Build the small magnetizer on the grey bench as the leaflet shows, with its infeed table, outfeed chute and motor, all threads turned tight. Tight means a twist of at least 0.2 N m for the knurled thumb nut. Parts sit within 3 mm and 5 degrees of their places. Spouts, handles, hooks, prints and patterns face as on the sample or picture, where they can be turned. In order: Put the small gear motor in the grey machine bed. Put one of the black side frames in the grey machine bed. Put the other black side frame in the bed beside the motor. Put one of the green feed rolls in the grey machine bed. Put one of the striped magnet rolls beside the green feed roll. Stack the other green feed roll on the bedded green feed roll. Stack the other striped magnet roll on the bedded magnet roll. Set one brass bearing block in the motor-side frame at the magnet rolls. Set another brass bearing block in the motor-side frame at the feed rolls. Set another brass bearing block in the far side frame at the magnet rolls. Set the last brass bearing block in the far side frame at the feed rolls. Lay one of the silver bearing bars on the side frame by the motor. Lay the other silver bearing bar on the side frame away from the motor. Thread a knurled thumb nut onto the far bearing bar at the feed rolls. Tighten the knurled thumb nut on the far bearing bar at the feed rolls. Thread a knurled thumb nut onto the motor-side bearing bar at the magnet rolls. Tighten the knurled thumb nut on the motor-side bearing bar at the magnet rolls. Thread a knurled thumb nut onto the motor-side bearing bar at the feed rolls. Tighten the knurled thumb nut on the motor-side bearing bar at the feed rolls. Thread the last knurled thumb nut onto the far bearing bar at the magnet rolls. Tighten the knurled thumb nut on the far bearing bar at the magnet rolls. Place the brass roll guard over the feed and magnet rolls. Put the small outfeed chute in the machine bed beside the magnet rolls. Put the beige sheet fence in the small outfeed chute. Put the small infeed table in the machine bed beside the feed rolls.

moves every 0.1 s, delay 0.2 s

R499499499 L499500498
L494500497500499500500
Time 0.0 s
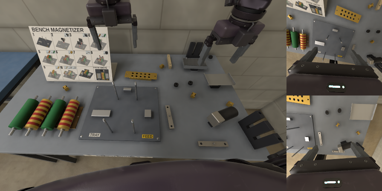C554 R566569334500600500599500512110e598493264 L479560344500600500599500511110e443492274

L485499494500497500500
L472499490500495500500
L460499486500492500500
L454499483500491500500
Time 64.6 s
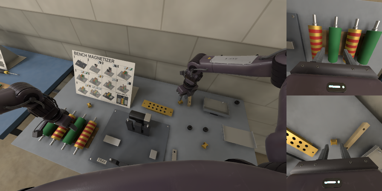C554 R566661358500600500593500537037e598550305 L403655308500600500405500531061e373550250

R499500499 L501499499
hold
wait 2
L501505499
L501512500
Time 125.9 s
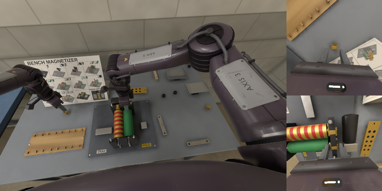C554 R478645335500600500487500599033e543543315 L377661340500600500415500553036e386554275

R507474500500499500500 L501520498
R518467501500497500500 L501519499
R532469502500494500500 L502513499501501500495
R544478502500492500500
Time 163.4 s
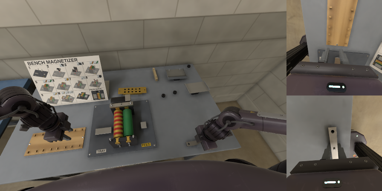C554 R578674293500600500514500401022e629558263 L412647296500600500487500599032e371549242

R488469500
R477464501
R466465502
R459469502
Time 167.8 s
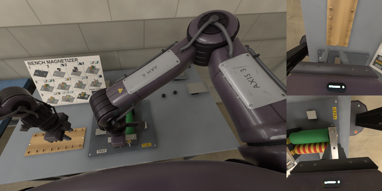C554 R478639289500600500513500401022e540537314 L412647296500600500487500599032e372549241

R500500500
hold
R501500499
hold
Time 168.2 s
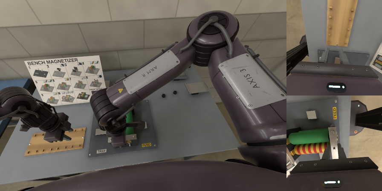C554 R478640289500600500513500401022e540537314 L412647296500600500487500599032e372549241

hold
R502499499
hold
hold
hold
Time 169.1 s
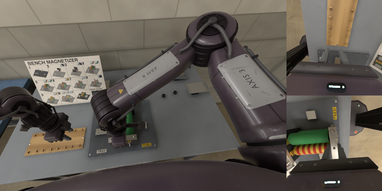C554 R478641289500600500513500401022e540538314 L412647296500600500487500599032e372549241

hold
R501501499500500500512
hold
hold
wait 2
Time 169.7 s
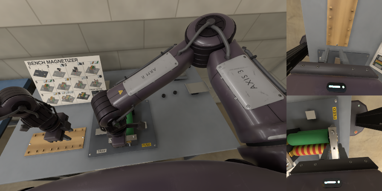C554 R478642289500600500513500401027e539538314 L412647296500600500487500599032e372549241

hold
R501493499
R501483499
R505474503500500500506
R513470511
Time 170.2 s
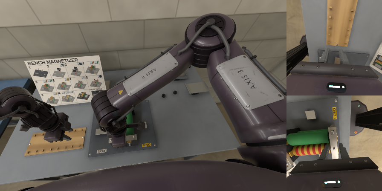C554 R478641289500600500513500401034e539538314 L412647296500600500487500599032e372549241

R522474522
R531483532
R536494537500501500500
R537502539
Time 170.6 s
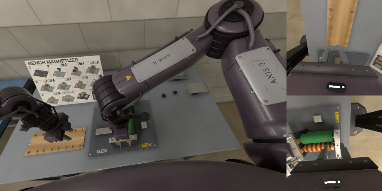C554 R483630295500600500513500401040e549531314 L412647296500600500487500599032e372549242

R537507539e535499497
R536509539e531500496
R536510538e528503496
R537511538e526505496
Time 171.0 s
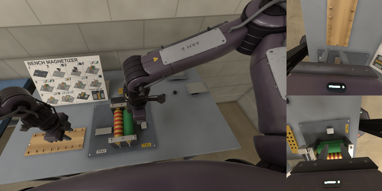C554 R499629312500600500512500401040e566529313 L412647296500600500487500599032e371549241

R537512538501501500500e522506496
R536513538e517507497
R536513538e515506497
R536513538
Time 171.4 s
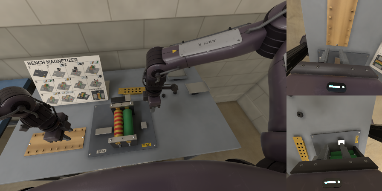C554 R515634329500600500512500401040e578531311 L412647296500600500487500599032e371549241

R536514538e510514500
R535515538500501500500e509518501
R536516538e507522502
R536516537e503522503
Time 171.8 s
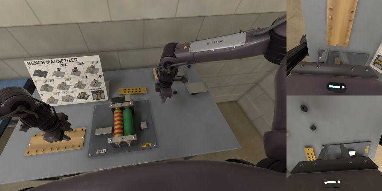C554 R530641346500600500511500401040e585535310 L412647296500600500487500599032e371549241

R535517536
R534518536
R533521536
R531525534
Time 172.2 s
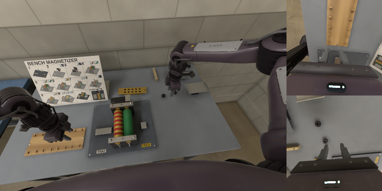C554 R546649363500600499510499401040e586543311 L412647296500600500487500599032e371549241

R525526527
R515523516
R507516506
R502507501
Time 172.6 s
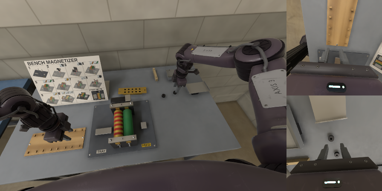C554 R559659378500600499511499401040e578553314 L412647295500600500487500599032e371549240

R501500499
hold
hold
R500511498
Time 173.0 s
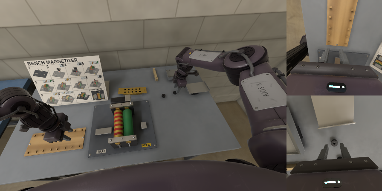C554 R561664380500600500511500401040e575557315 L412647295500600500487500599032e371549240

R500521498501501500500
R500523497
R501518498
R501510498
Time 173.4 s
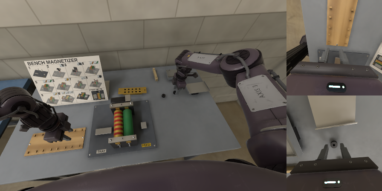C554 R560667380500600500510500401040e574560315 L412647296500600500487500599032e371549241

hold
R501499498
R501499498500500500497
hold
hold
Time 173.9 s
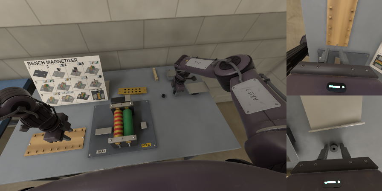C554 R561674380500600501510501400040e572564315 L412647295500600500487500599032e371549240

R500500498500500500497
hold
R501499498500500500497
hold
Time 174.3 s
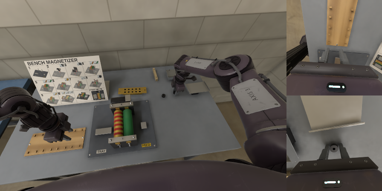C554 R560674380500600500510500400033e572564315 L412647295500600500487500599032e371549240

R501499498500500500497
hold
R501499498500500501497
hold
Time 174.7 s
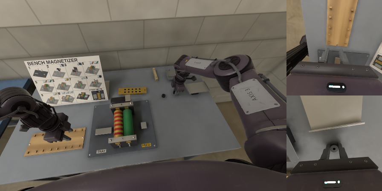C554 R560674380500600500510500400027e572564315 L412647295500600500487500599032e371549240

R501499498500500500497
hold
R500499499
hold
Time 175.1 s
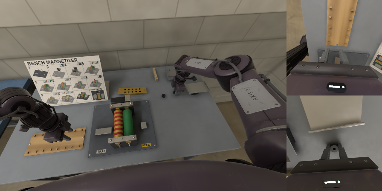C554 R561674380500600500510500400026e572564315 L412647295500600500487500599032e371549240

hold
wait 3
R501499497
hold
hold
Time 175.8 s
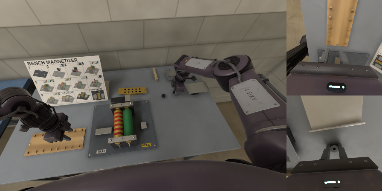C554 R560674380500600500510500400026e571564315 L412647295500600500487500599032e371549240

hold
R501488498
R499477496500499500500
R493468489500495500500
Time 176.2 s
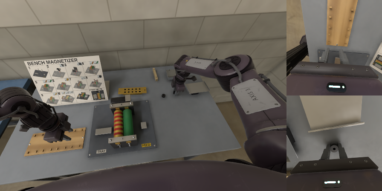C554 R560674379500600500510500400026e572564315 L412647295500600500487500599032e371549240

R487465479500490500500
R481465472500485500500
R477468468500482500500
R474471466500482500500
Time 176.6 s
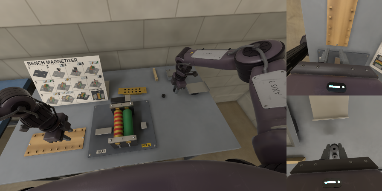C554 R556660373500600501521501402026e580552313 L412647295500600500487500599032e371549240

R474474465499482500500
R474476464499481500500
R473477464500481500500
R472478463500482500500
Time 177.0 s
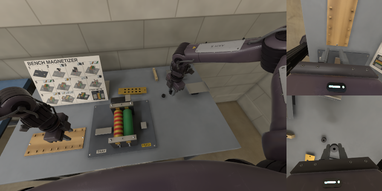C554 R545647359500600501547501412026e587540310 L412647296500600500487500599032e371549241

R472479462499482500500
R471480461499481500500
R470481460500481500500
R470482460500482500500
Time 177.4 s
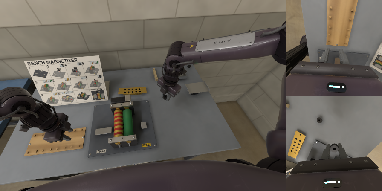C554 R532638343500600501570500429026e588533308 L412647296500600500487500599032e371549241

R470483459499482500500
R470484459499482500500
R470485459499482500500e478486502
R470485459500481500500
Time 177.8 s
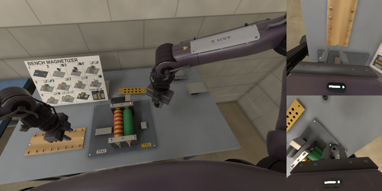C554 R520631328500600501586500448026e583527308 L412647296500600500487500599032e371549241

R469487459500481500500
R470491459499482500500
R471496460499482501500
R472505462500482501500
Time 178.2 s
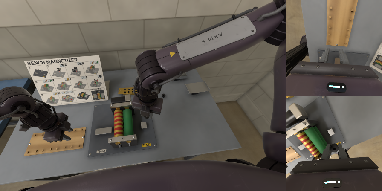C554 R504624308500600501598500478026e572521309 L412646296500600500487500599032e371549241

R475514466500483500500
R483519476500487500500
R491519487500493501500
R498512494
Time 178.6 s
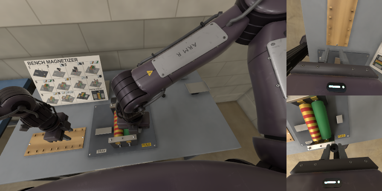C554 R493627294501600501600499502026e556522311 L412646296500600500487500599032e371549241

R501504498
R501500499500500500500
R501499499
hold
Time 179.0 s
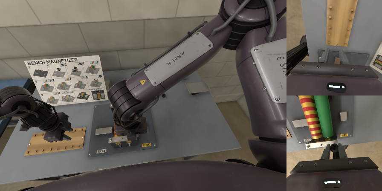C554 R491632291500600500600500508026e551525312 L412646296500600500487500599032e371549241

R501502500
R502506500
R502507500
R502506500
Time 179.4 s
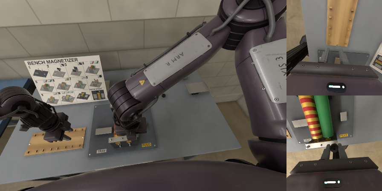C554 R491633291500600500600500508026e551525312 L412647296500600500487500599032e372549241

R501504499
hold
hold
R501498499499500500500
